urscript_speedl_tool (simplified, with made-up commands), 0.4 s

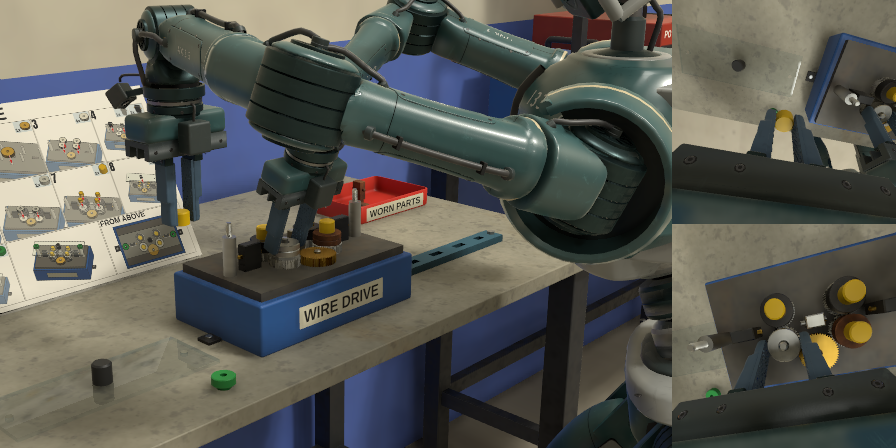R -66 396 1219, -25 94 24, 69 0 72, 38. L -183 321 1089, 0 100 -1, 70 0 71, 21. Base. Camera 514, 0 29 96, 100 0 0

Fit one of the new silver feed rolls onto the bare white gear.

right: speedl(in_tool([-0.003, 0.000, 0.008, 0.00, 0.01, 0.00]), a=5)
right: rq_move(195)
left: speedl(in_tool([-0.001, 0.000, 0.000, 0.00, 0.00, 0.00]), a=5)
left: rq_move(234)
set_base([0.000, 0.000, 0.000])
